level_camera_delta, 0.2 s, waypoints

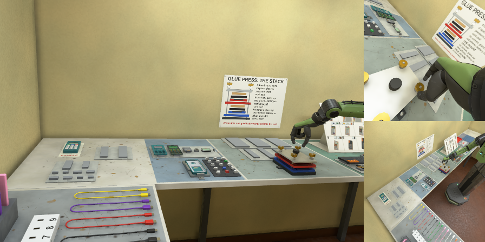R 600 371 1275, -2 100 1, -63 -2 78, 20, tips 15 22 124, 15 71 125, 6 44 74, -10 40 66. Base. Camera 478, 2 23 97, 100 -7 0

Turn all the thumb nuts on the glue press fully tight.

R493484488500496500501t500499500i499501500m500499500r500500500 B500500500
